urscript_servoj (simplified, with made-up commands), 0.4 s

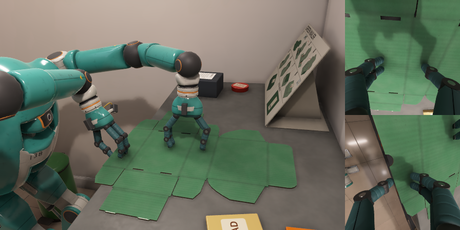R joints 138 50 -91 126 84 -83 118, 442 -41 859, 38 -7 -92, 90 -18 39, 34, tips 0 -27 145, 12 24 146, -12 24 146. L joints 126 36 -80 52 106 -88 -137, 643 28 871, -3 -16 -99, 100 -1 -3, 80, tips 0 50 146, 12 -47 147, -12 -48 147. Torso joints 330. Base. Camera 829 -660 1321, -28 85 -44, 96 28 -7
right: servoj([2.4161, 0.8694, -1.5949, 2.2036, 1.4620, -1.4483, 2.0608])
right: rq_move(187)
right: set_thumb([0.000, -0.027, 0.145])
right: set_index([0.012, 0.024, 0.146])
right: set_middle([-0.012, 0.024, 0.146])
left: servoj([2.2033, 0.6290, -1.3972, 0.9063, 1.8587, -1.5344, -2.3831])
left: rq_move(93)
left: set_thumb([0.000, 0.050, 0.146])
left: set_index([0.012, -0.047, 0.147])
left: set_middle([-0.012, -0.048, 0.147])
set_torso([0.330])
set_base([0.000, 0.000, 0.0000])

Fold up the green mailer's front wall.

right: servoj([2.4471, 0.8939, -1.5811, 2.1273, 1.5128, -1.4519, 1.9577])
right: rq_move(202)
right: set_thumb([0.000, -0.025, 0.145])
right: set_index([0.012, 0.025, 0.147])
right: set_middle([-0.012, 0.026, 0.147])
left: servoj([2.1822, 0.6122, -1.4020, 0.8806, 1.8611, -1.5295, -2.4015])
left: rq_move(91)
left: set_index([0.012, -0.046, 0.148])
